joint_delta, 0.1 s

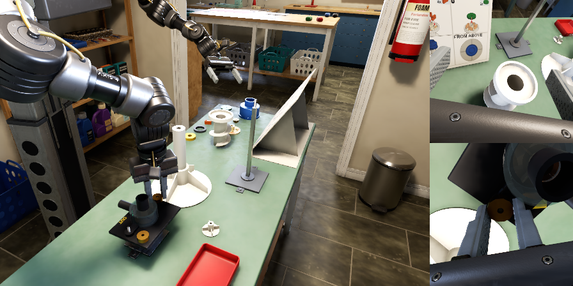R joints 50 43 -89 88 -61 -27 3, 425 -325 843, 0 0 -100, -82 -57 0, 27. L joints 23 50 -48 90 -23 11 -128, 550 246 985, 53 -74 -41, -76 -63 17, 110. Torso joints 939. Base. Camera 649 -891 1356, -11 86 -51, 99 14 2

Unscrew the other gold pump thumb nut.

R508502485506507504461515 L499500500501500499500500 B500500500
